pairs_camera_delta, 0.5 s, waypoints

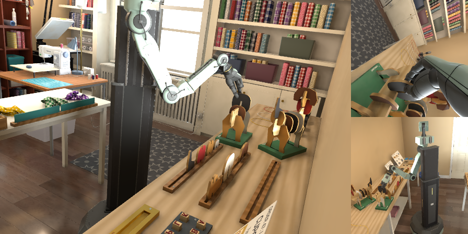R 372 -134 1679, 35 93 6, 46 -23 86, 3, tips 20 44 148, 30 66 150, 8 66 150, -13 51 67. Base. Camera 632, 11 -94 -31

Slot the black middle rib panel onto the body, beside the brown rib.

position x=-3 y=+32 z=+11 rotation rx=+0.0 ry=+0.0 rz=-0.1 grip=-3 thumb thumb_x=+3 thumb_y=+24 thumb_z=-9 index index_x=-2 index_y=-12 index_z=-5 middle middle_x=-1 middle_y=-12 middle_z=-6 ring ring_x=+0 ring_y=+0 ring_z=+0 | base forward=+0 left=+0 turn_left=+0.0
